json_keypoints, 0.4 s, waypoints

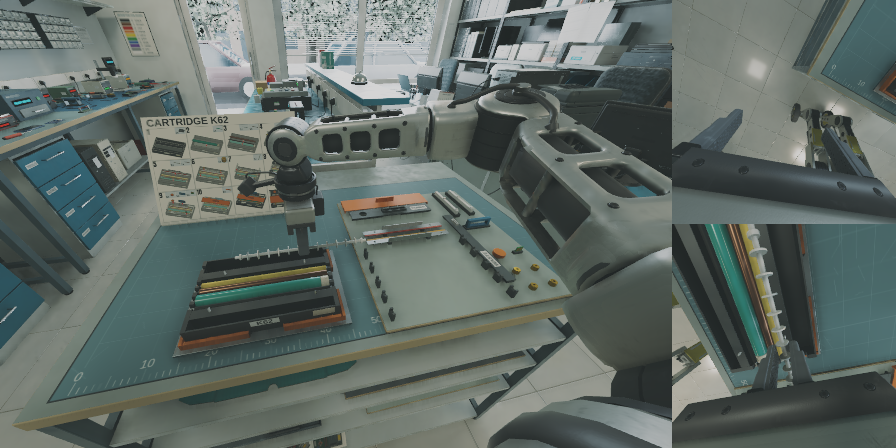R 475 -129 98, -1 0 -100, 97 -24 0, 17. L 334 390 220, 0 0 -100, 0 -100 0, 110. Base. Head -25 37. Camera 119 -37 423, 72 -34 -60, -42 -91 0
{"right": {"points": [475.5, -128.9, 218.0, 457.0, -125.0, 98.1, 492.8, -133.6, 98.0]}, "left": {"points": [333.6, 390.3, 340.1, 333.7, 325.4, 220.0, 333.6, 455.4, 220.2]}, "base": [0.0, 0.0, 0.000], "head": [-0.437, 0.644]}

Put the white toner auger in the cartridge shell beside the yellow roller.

{"right": {"points": [535.3, -2.2, 222.1, 525.9, 0.1, 102.1, 545.4, -4.6, 102.2]}, "left": {"points": [333.5, 390.5, 340.2, 333.5, 325.6, 220.2, 333.5, 455.6, 220.3]}}
